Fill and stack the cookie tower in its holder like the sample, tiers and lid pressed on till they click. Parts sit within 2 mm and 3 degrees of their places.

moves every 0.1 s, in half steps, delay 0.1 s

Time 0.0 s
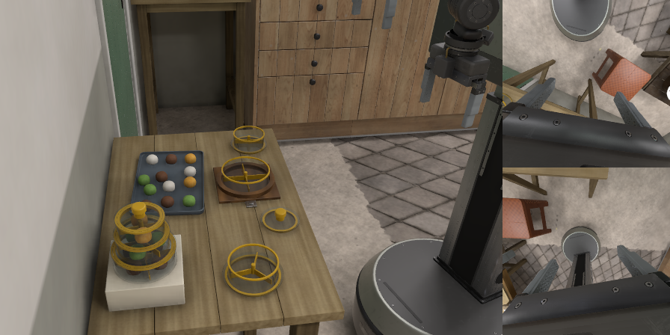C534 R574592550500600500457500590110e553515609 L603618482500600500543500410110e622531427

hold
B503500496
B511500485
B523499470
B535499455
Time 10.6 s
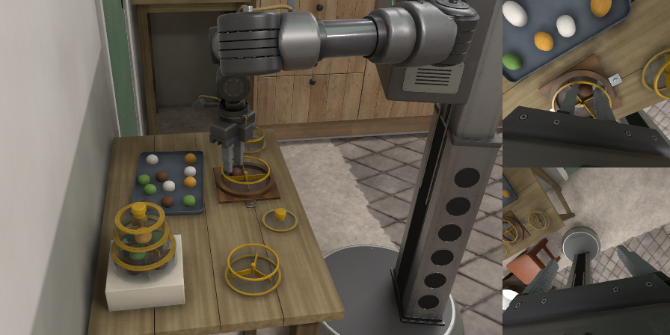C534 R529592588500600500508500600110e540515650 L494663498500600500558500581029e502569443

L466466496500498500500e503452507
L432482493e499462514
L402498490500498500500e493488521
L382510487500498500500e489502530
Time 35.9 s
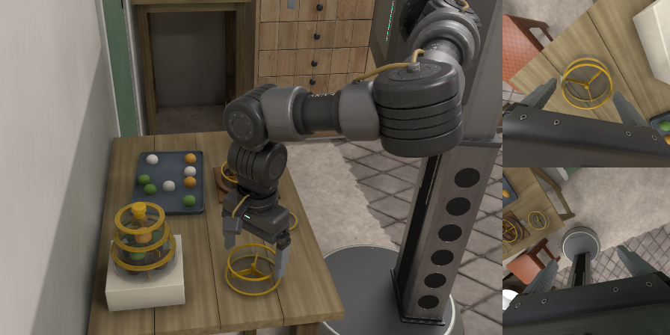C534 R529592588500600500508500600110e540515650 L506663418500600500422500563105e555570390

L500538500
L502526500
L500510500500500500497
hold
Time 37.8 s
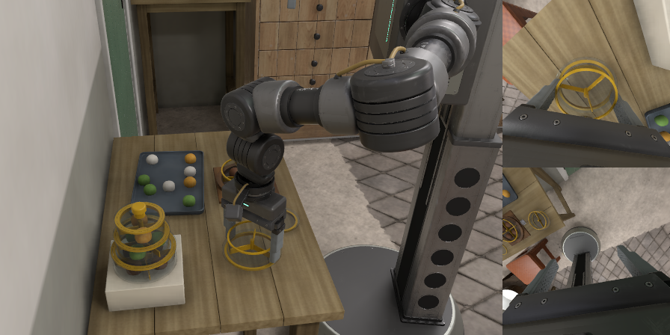C534 R529592588500600500508500600110e540515650 L505663431500600500419500558092e546570394

L492478625502484500500e411478566
L492478625502482500500e409472576
L492478625502482498500e412476580
L492476625500482498500
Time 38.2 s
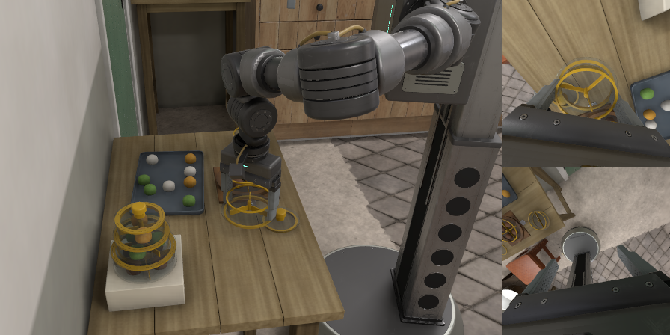C534 R529592588500600500508500600110e540515650 L503659455499600500413500549092e529566406

L492478625500484498500
L491482621500486500500
L492488615502486500500
L495500591500488500500e450494585
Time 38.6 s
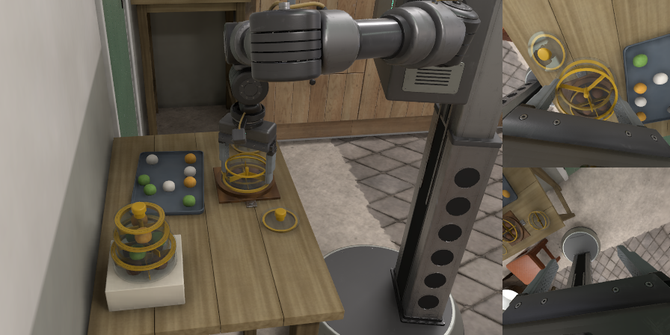C534 R529592588500600500508500600110e540515650 L502655479500600500408500539092e513562424

L497510559500490500500
L497512530
hold
hold
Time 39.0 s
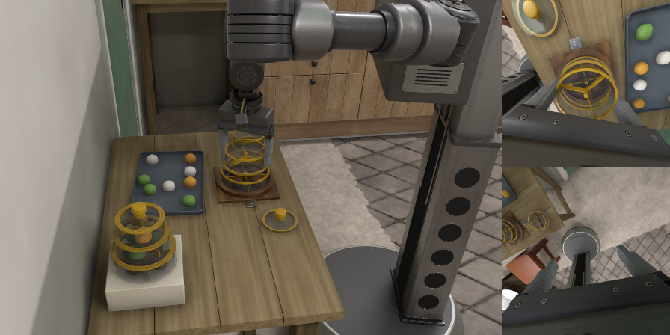C534 R529592588500600500508500600110e540515650 L501656492500600500406500533092e506562437

hold
hold
hold
hold
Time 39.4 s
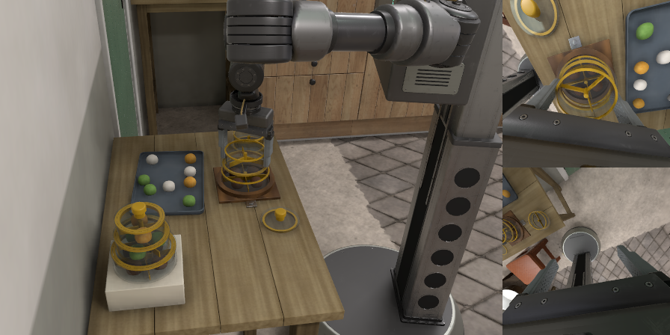C534 R529592588500600500508500600110e540515650 L501656492500600500406500533092e506562437

hold
hold
L502510498
L502518498
L502522500
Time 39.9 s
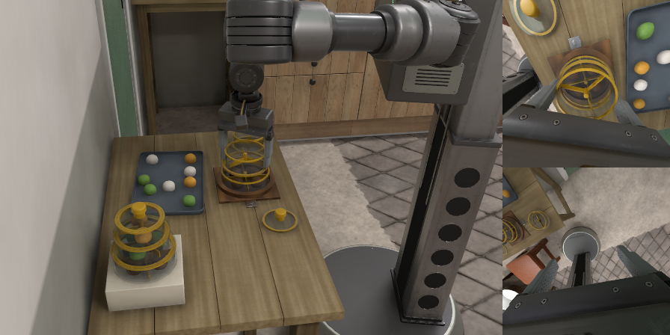C534 R529592588500600500508500600110e540515650 L501657492500600500406500533092e506563437

L498518500
L500516500
L500514500
L500516500
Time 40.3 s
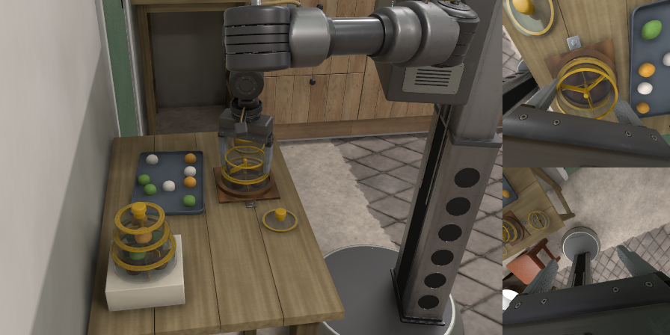C534 R529592588500600500508500600110e540516650 L501661492500600500406500533092e505566437

L500520500
L500526500
L500528500
L500530500
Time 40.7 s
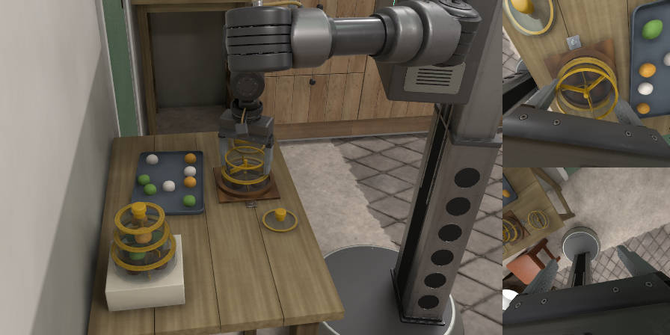C534 R529592588499600500508500600110e540515650 L501661492499600500406500533093e505567437

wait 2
L500534498
L500536498
L500538498
L500540498
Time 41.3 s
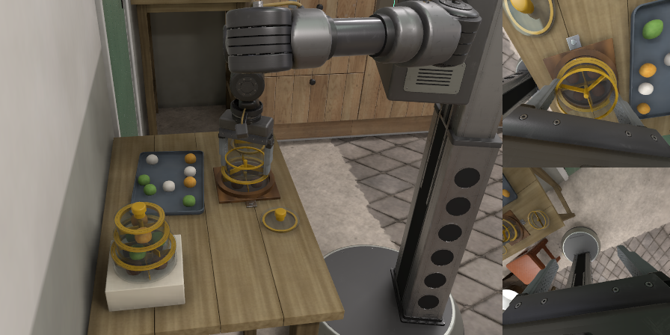C534 R529592588499600500508500600110e540516650 L501661492500600500406500533093e505567438

hold
hold
L500524498
L500510498
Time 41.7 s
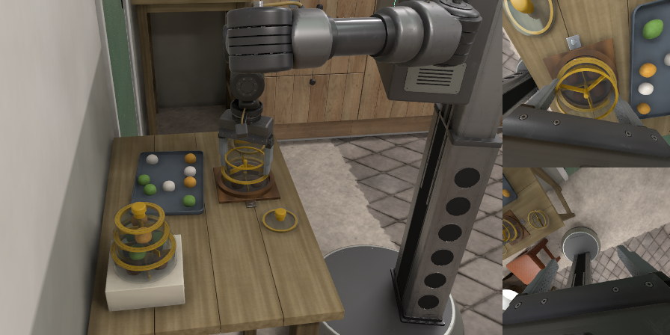C534 R530592588499600500508500600110e540516650 L501661492500600500406500533093e505567438

L500504498
L500500500
hold
L500500500500500500510
